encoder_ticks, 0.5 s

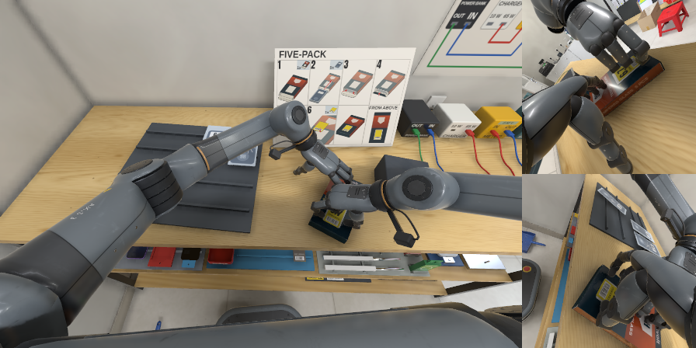R joints 6 111 -42 133 -60 18 129, 346 -210 33, 0 0 -100, 54 84 0, 29, tips 17 15 108, 27 77 108, 6 44 75, -13 40 67. L joints 64 7 -61 53 -79 70 96, 468 -204 24, 2 -13 -99, 58 81 -9, 96, tips 17 28 115, 31 -121 115, 6 -122 116, -20 -122 112. Torso joints 637. Base. Head -4 53. Camera 124 -5 534, 60 -4 -80, -7 -100 0
2120,3315,1575,3564,1364,2257,3512,29,17,15,108,27,77,108,6,44,75,-13,40,67,2780,2131,1359,2646,1144,2847,3145,96,17,28,115,31,-121,115,6,-122,116,-20,-122,112,637,0,0,2048,2000,2648

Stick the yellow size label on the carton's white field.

2119,3299,1577,3556,1338,2263,3531,29,17,15,108,27,78,109,6,44,74,-13,40,67,2784,2128,1353,2642,1136,2847,3149,96,17,29,115,31,-120,115,6,-117,118,-19,-122,112,637,0,0,2048,2001,2648
